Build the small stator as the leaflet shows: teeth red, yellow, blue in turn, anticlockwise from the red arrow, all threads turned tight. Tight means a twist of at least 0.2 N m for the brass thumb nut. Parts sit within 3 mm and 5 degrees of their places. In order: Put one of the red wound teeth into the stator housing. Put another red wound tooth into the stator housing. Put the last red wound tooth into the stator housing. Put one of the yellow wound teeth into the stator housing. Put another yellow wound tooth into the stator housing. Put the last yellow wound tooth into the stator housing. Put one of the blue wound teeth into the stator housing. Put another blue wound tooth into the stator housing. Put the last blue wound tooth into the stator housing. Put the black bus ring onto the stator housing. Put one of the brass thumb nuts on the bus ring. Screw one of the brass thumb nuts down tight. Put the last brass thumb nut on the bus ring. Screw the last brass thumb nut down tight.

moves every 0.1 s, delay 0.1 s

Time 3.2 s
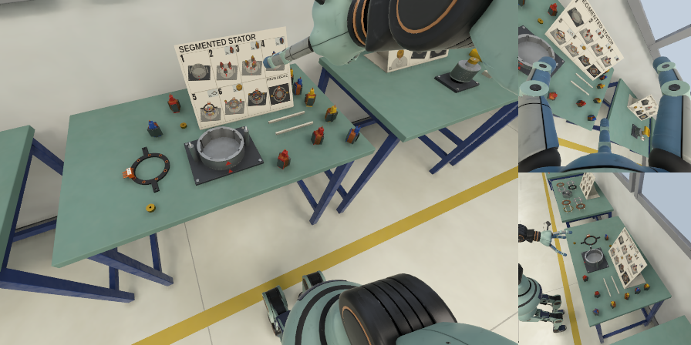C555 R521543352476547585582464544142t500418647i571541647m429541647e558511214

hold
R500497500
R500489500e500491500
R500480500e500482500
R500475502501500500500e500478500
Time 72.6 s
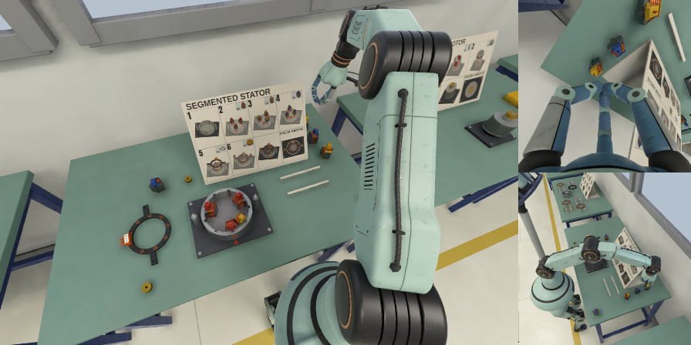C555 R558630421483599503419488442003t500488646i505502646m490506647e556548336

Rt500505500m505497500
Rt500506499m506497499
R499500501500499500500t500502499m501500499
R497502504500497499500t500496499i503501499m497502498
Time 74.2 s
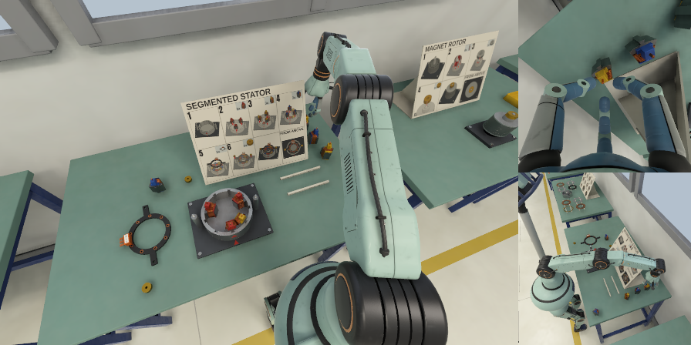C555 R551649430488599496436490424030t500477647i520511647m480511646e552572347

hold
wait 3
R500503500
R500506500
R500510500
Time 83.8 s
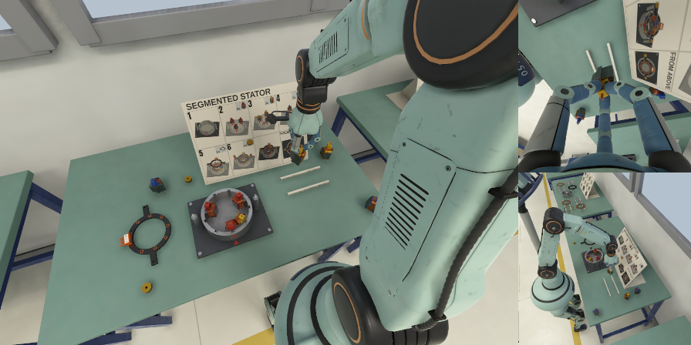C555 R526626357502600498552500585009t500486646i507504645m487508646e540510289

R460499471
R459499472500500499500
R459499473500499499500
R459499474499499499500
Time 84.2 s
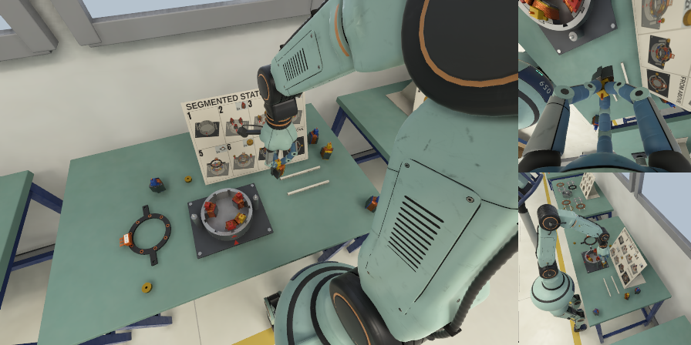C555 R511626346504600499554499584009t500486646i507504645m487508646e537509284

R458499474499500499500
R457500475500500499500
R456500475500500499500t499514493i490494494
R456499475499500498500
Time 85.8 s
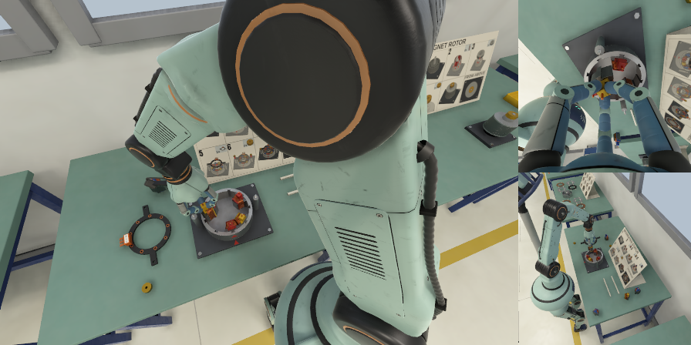C555 R461637317512599498553495585009t500486646i508504646m487508646e511516284

hold
Rt499514493
Rt499514493
Rt499514493
Rt499514493i491495495
Rt499514493
Rt499514493
Rt499514493
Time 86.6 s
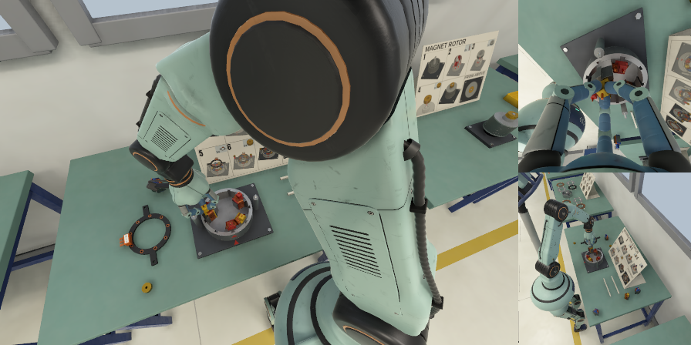C555 R461639317512599499553495585009t500486647i508504646m487508646e509517285

Rt499514493i492495495
Rt499514493
Rt499514493
R500500500501499501500t499514493
R500501499501498502500t499514493
R500503499500497502500t498514493
R500505499500498502500t498514493
R500506500t498514493m515485489
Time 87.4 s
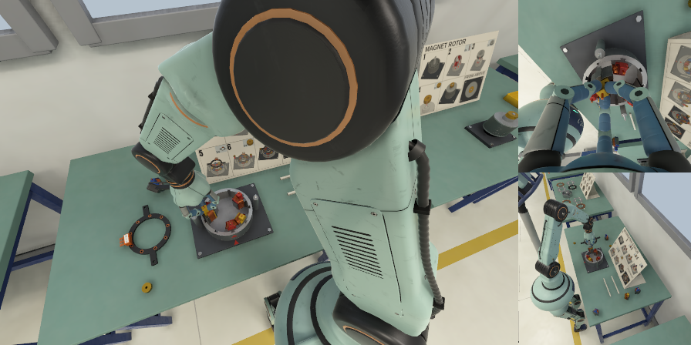C555 R461640316510600500551495586009t500486647i508504646m487508646e509517285

R500506500t498514493
R500505500t498514493
R500503500t498514493
Rt498514493
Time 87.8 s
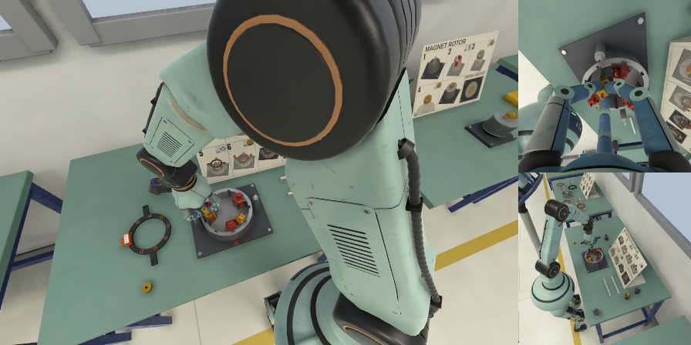C555 R461643316509600500551496586009t500486647i508504646m487508646e508518286

Rt498514493
Rt498514493
Rt498514493
Rt498514493
Rt498514493
Rt498514493i493495496
Rt498514493
Rt498514493
Rt498514493
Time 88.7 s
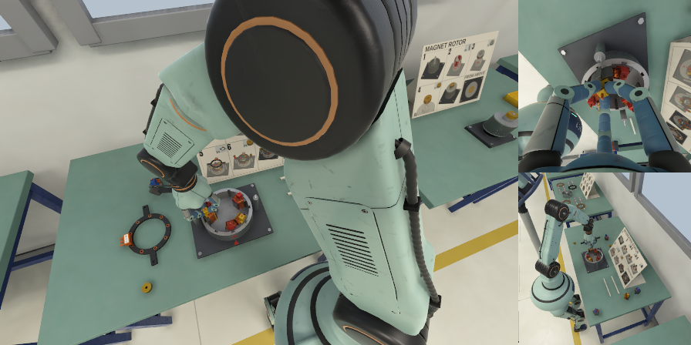C555 R461643316509600500551496586009t500486647i508504646m487508646e508518286

Rt498514493
R500499500500500501500t498514493
R501500500t498514493
R501500500500499501500t498514493
R500501500t498514493
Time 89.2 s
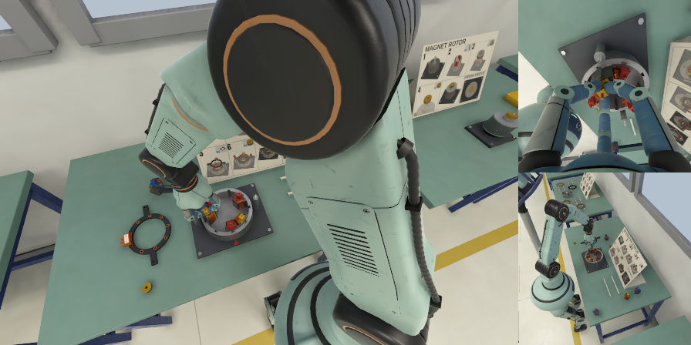C555 R461644316508600500550496586009t500486647i508504646m487508646e509518286

R500502500t498514493
R500502499t498514493
R500503499t498514493
R500504500t498514493
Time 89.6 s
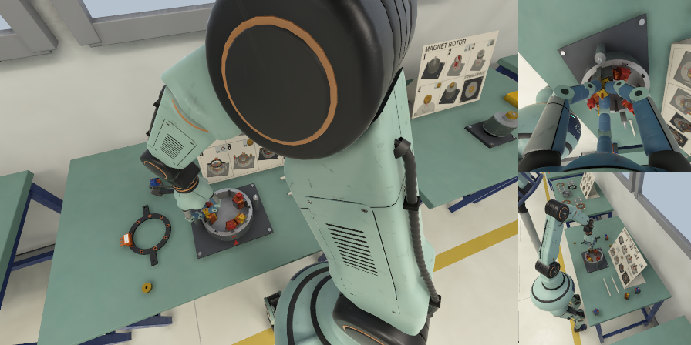C555 R461645316507600500550497587009t500486647i508504646m487508646e508518286

R500504500t498514493
R500504500t498514493
R500505500t498514493
R500505500t498514493
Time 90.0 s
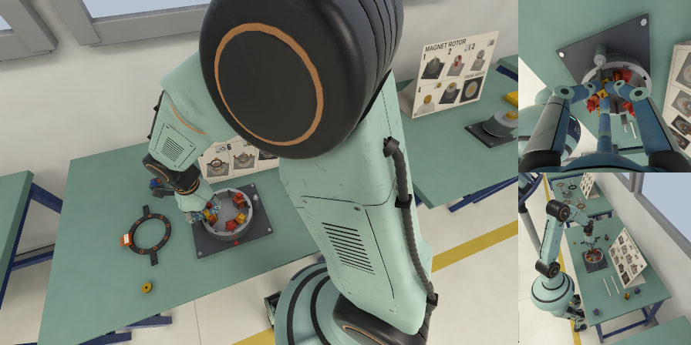C555 R461647316507600500550497587009t500486647i508504646m487508646e507519287

R500504500t498514493
R500504500t498514493
R500505500t498514493
R500505500t498514493
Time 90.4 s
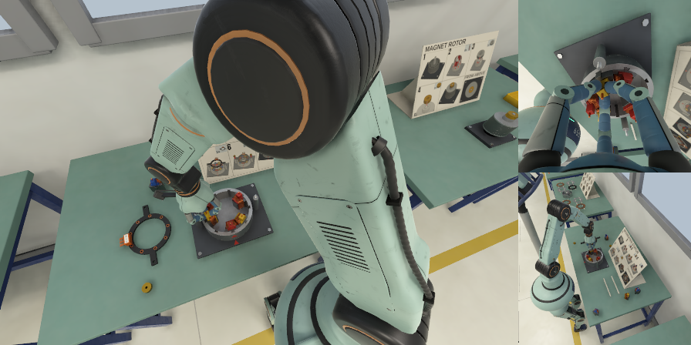C555 R461649316507600500550497587009t500486647i508504646m487508646e506520288

R500504500t498514493
R500504500t498514493
R500504500t498514493
R500504500t498514493
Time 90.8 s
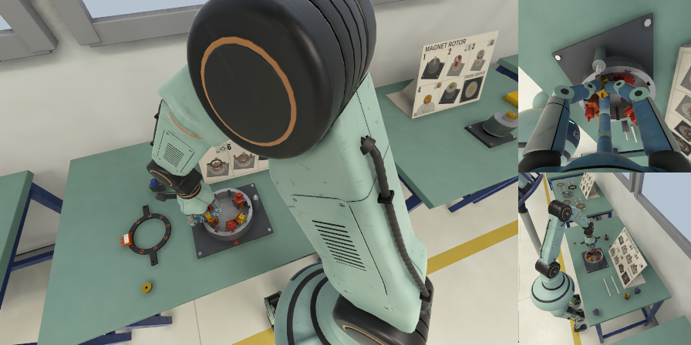C555 R461652316507600500550497587009t500486647i508504646m487508646e504521289

R500505499t498514493
R500504499t498514493
R500502500t498514493
R500499500t498514493i493496496
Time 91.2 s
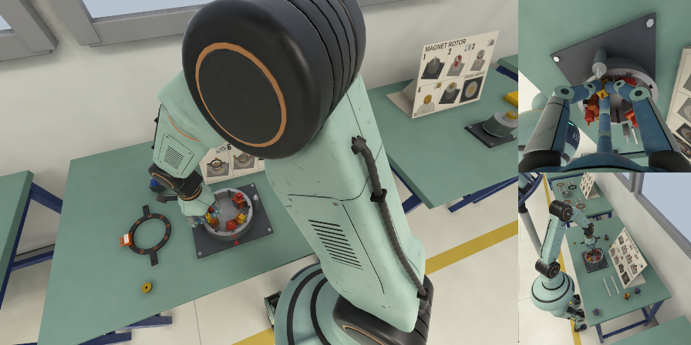C555 R461654316507600500550497587009t500486647i508504646m487508646e503522289

Rt498514493m515485489
Rt498514493
Rt498514493
Rt498514493
Rt498514493
R500500500t499510495i495497497m511490493
Rt500503499i499499499m503497498
Rt500499500i501501500m499501500
Rt500497500i503502500m497502500
Rt500495500i506503500m496502500
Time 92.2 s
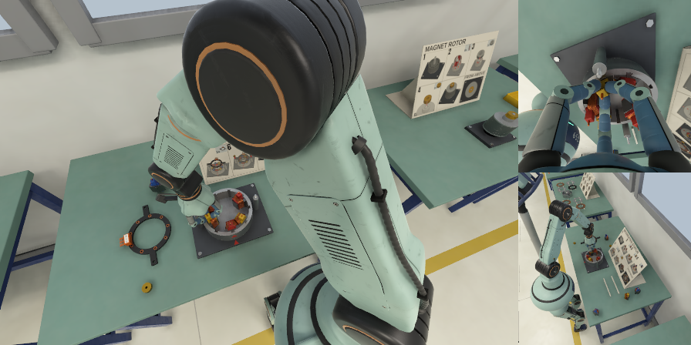C555 R461653316507600500550497587012t500484647i509505646m486509647e503522289

Rt500491499i511506500m492504500
Rt500493499m494503500
Rt500497500m498501500
Ri504503501
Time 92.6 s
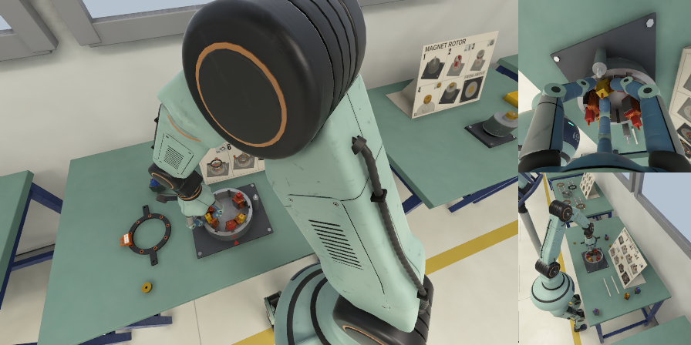C555 R461654316507600500550497587030t500476646i518510646m479512646e503522289

R500498501
R500495501i502502501
R500491500i502502501
R500488500
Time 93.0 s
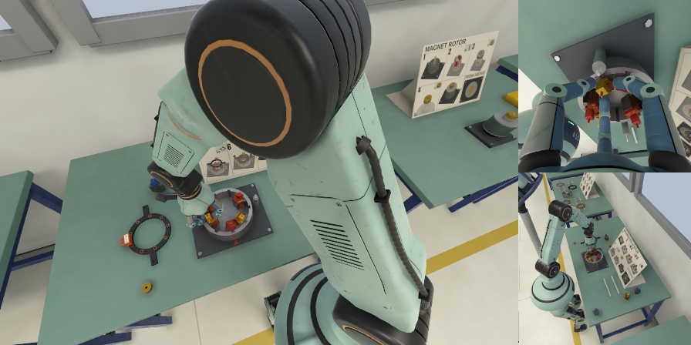C555 R461651316507600500550497587030t500477647i521512647m480512646e504521289

R500486500i500501500
R501484501500501500500i499500500
R504480503500502500500
R509478508500505500500
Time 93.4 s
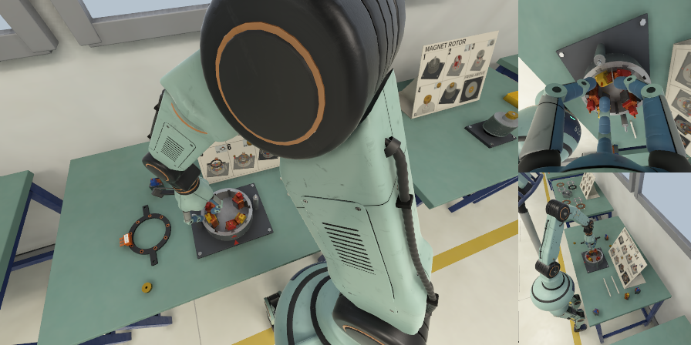C555 R461645317507600500551497586031t500477647i521512647m480512646e507519287

R521486519500511500500
R533496529501517500500
R543500537501522501500
R548500541502524501500
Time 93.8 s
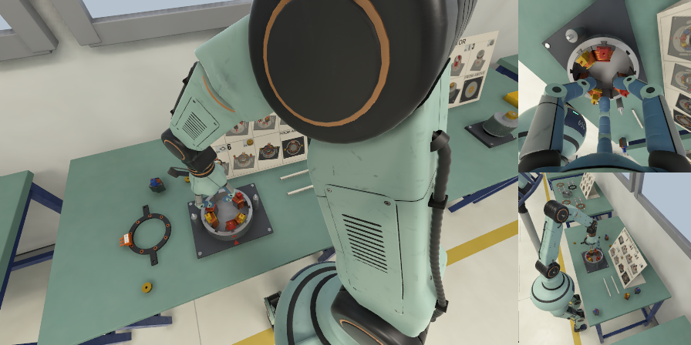C555 R472640326506600499567497575030t500477647i520512647m480512646e515516287

R551500542502525500500
R552500542502525500500
R553500542502525500500
R554500541502525500500
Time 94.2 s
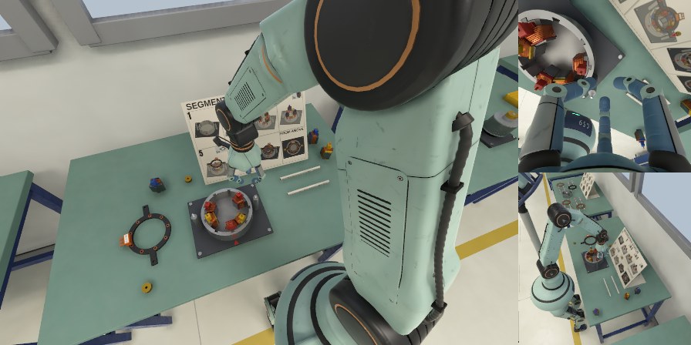C555 R494640345504600499590497544030t500477647i520512647m480512646e524515294

R555500539502525500500
R557500540502526500500
R557500539501525500500
R558500538501525500500
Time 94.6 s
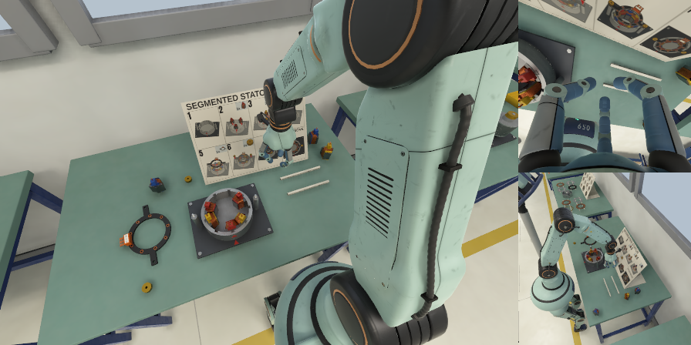C555 R518640362502600499600498507030t500477647i520512647m480512646e533516301

R559500537502526500500
R559500536502526500500
R560502535501525500500
R559505533501524500500
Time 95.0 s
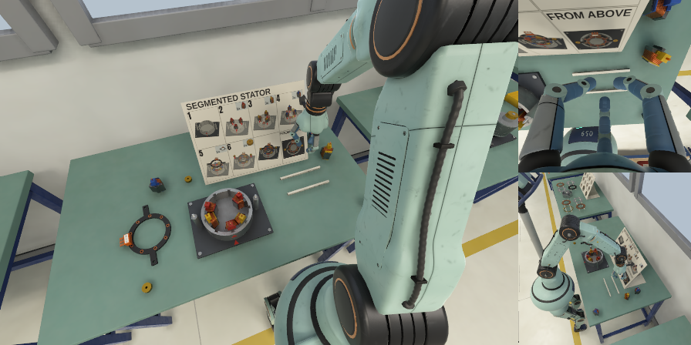C555 R547640380500600500594500465030t500477647i520512647m480512646e546522312

R554513529501523500500
R546518524500519500500
R529517516500512499500
R515512508501506499500
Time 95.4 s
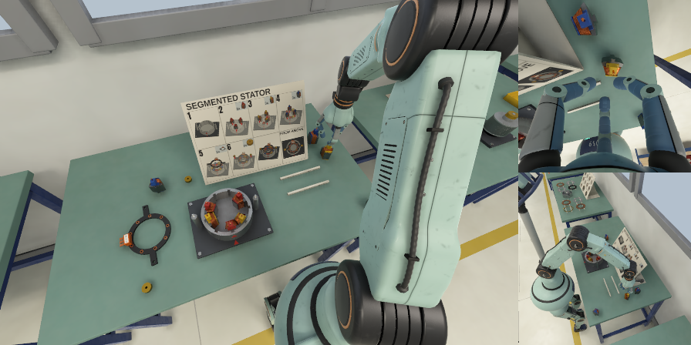C555 R566646389499600499581500441030t500477647i520512647m480512646e553529320

R505505503
hold
hold
hold
hold
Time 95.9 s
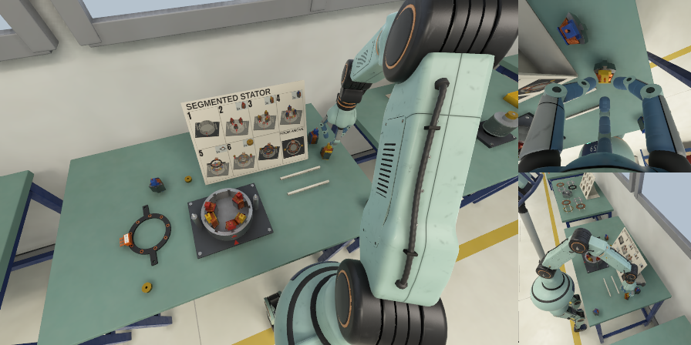C555 R568648390500600500579500439030t500477647i520512647m480512646e555532322

hold
R500500500500501500500
hold
hold
R500503500
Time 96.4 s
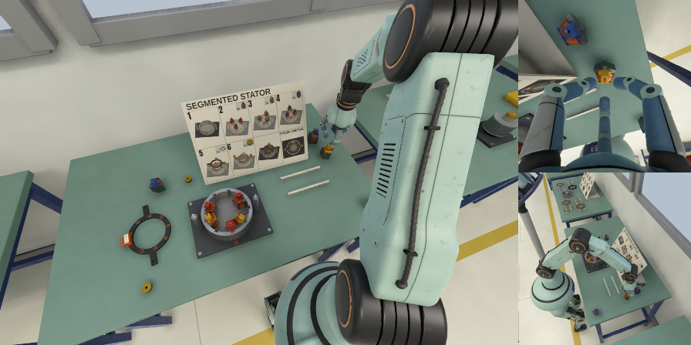C555 R568648390500600500579500438030t500477647i520512647m480512646e555531322

R500507500
R500511501500501500500
R500513501
R500514500500501500500
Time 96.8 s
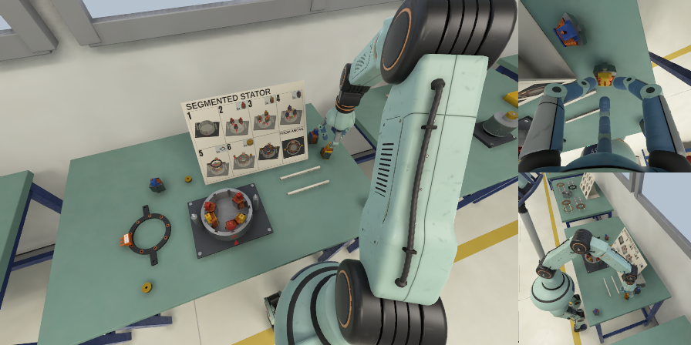C555 R568652391500600500578500438030t500477647i520512647m480512646e556533324

R500514500
R500511500
R500507500
R500503500
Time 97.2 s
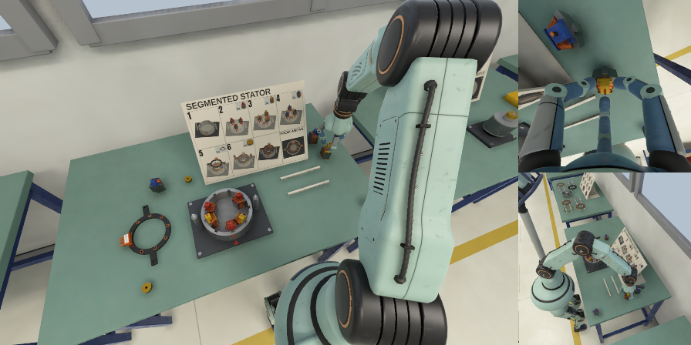C555 R568657391500600500578500437030t500477647i520512647m480512646e556536326

hold
hold
Rt500505500i495497500m504498500
hold
Rt500506499i495497499m504498500
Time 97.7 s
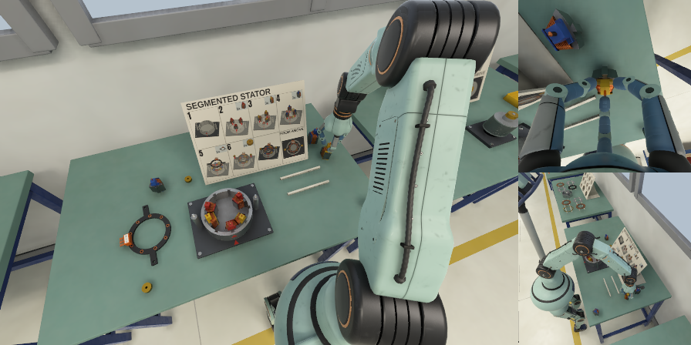C555 R568657391500600500578500437026t500479647i518511647m482511646e556536327

Rt500505500i495497499m504497500
Rt500505500i495497500m504497500
Rt500504500m504497500
Rt500499500i501500500m504498500
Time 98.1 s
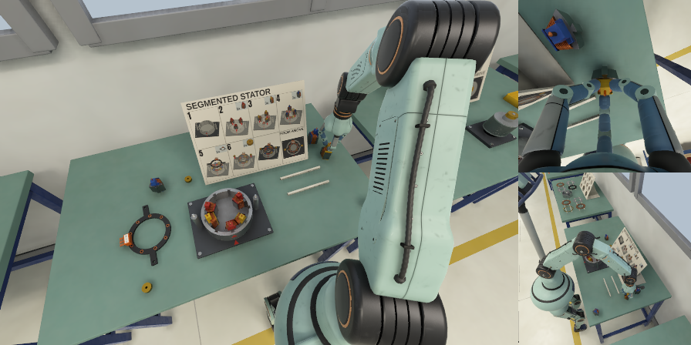C555 R568657391500600500578500437015t500485647i514508648m487507647e556536327

Rt500499499i501500499m504498500
Rm505498500
Rt500504499i494496498m503498498
Rt500508497i490494495m507496495
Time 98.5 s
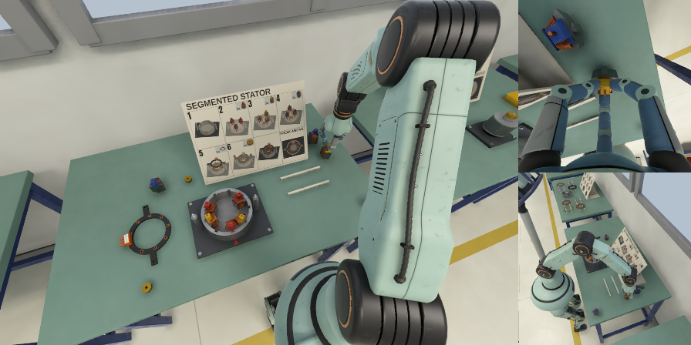C555 R568657391500600500578500437014t500484646i515509647m490506647e556536327

Rt500508497i489493495
R498497499t500508497i489493495m508495495
R494492497t500509496i488492494m509495495
R482480492500499500500t500510495i487491493m510494494
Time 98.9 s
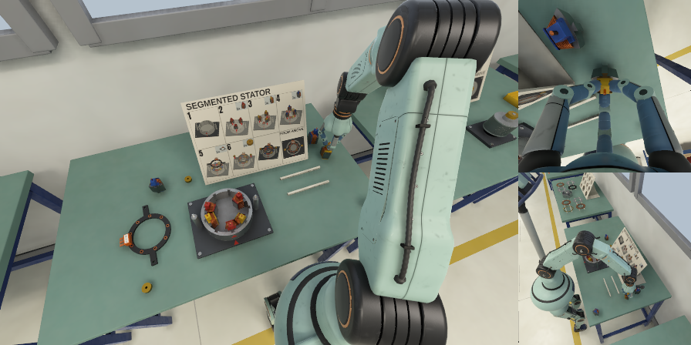C555 R567657390500600500578500437010t500486646i512508647m491505645e556536326

R466463485t500511494i486490491m511494493
R452451478500498500500t500513493i485489490m513493492
R443447472500497500500i484489490
R440455469
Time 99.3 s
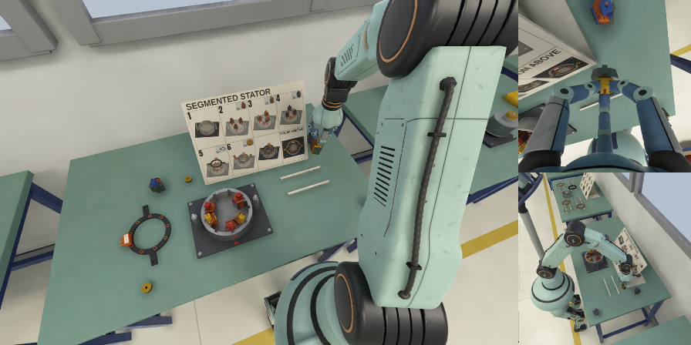C555 R551640383501600501579500439009t500486646i511508647m491505645e549525316

R440470469499498501500i485488490
R440484468499497501500
R439493466499497501500
R440498465499498501500
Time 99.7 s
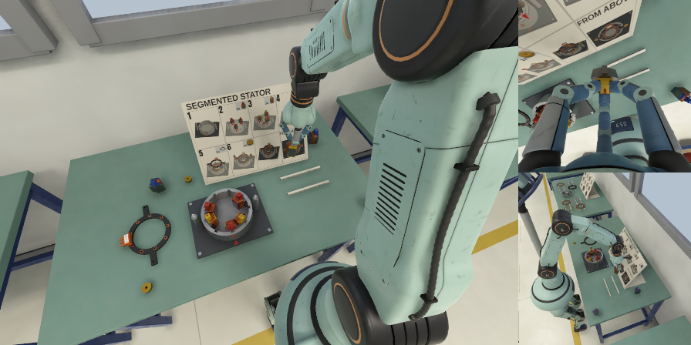C555 R525629369501600501582500442008t500486646i511508646m492504645e539515300

R442500465499498501500
R443500465499497501500m512494493
R443499464499497501500
R444499463499498501500
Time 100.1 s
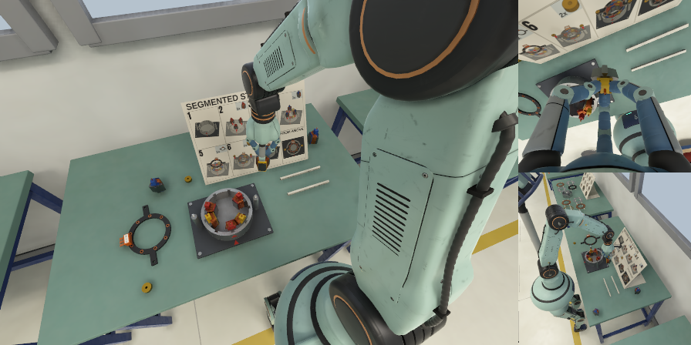C555 R500629354501600501584500446008t500486646i511508646m492504645e532513292

R447499463499498501500i485487489m511495493
R455502468499498501500
R466506476
R480513486499499501500
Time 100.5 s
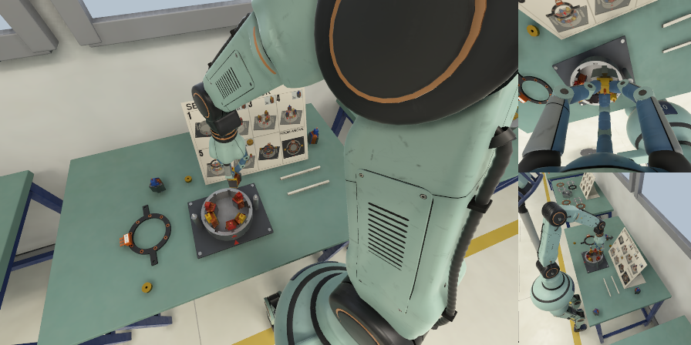C555 R479629339501600500585500448008t500486646i511508646m492504645e525512288

R491521494
R498521498
R500515500500500501500t499513493i486486489m511495494
R500508500
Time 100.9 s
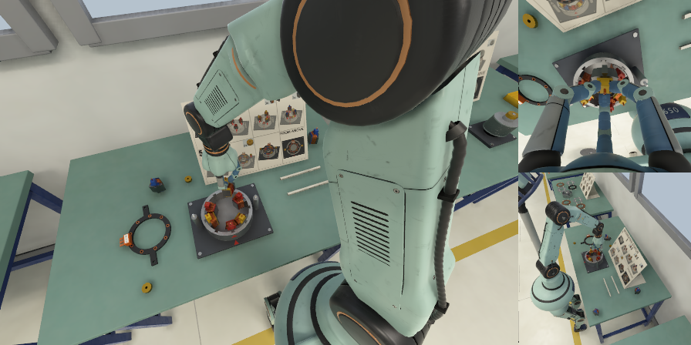C555 R475638336500600500586500449008t500486646i511508646m492504645e519515291

hold
hold
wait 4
Rt499514493i486485489m510496495
hold
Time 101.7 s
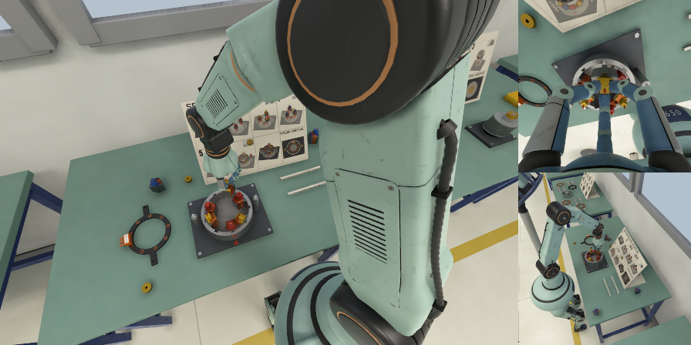C555 R475639337500600500586500449008t500486646i511508646m492504645e519516291

hold
R499500500
R499501500500499499500
R499503499
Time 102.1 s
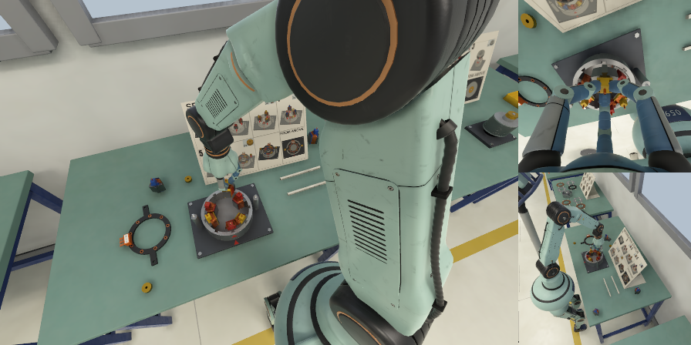C555 R475639337500600500586500449008t500486646i511508646m492505645e519516292

R499504499501499499500
R499505500
R500506500
R500505500
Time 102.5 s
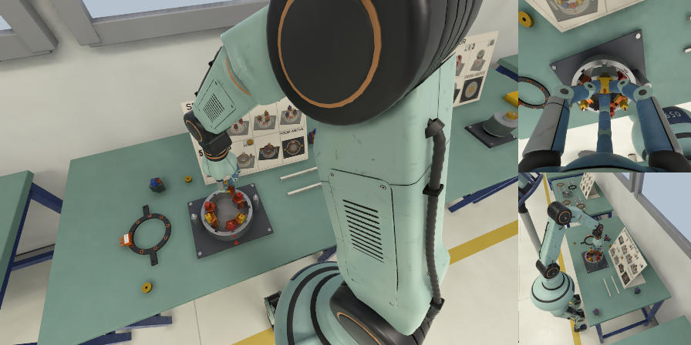C555 R474641336501600501587499450008t500486646i511508646m492505645e517517292

R500502500
R500500500
hold
hold
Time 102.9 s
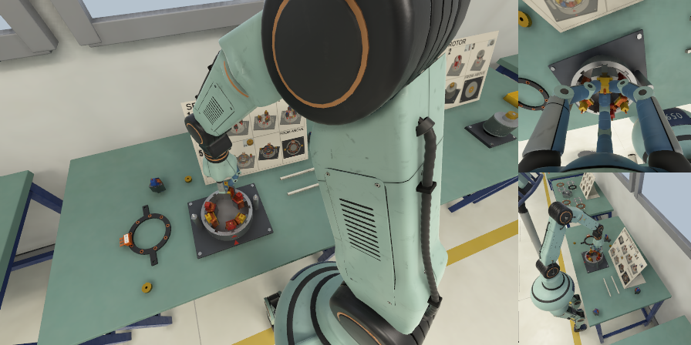C555 R474643336501600501587499450008t500486646i511508646m492505645e517517293

hold
hold
Rt499514492i486484488m509496495
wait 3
R500500500499501500500
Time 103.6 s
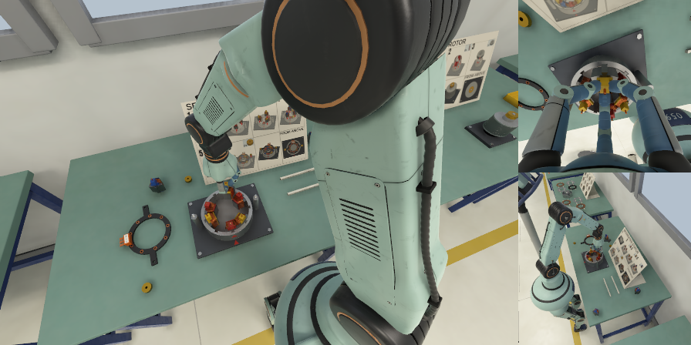C555 R474643336501600501587499450008t500486646i512507646m492505645e517517293

hold
R500501500
R500502500
R500502500
